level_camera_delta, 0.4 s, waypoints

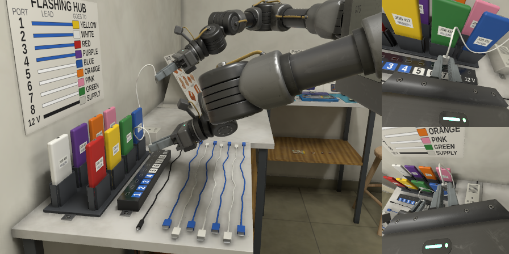R -100 140 1072, -82 54 -20, -23 0 97, 11. L -103 318 909, -90 42 14, 16 0 99, 15. Base. Camera 394, 0 28 96, 100 0 0

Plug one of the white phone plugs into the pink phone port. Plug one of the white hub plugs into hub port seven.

R500500500500500500489 L501516509501500503485 B500500500
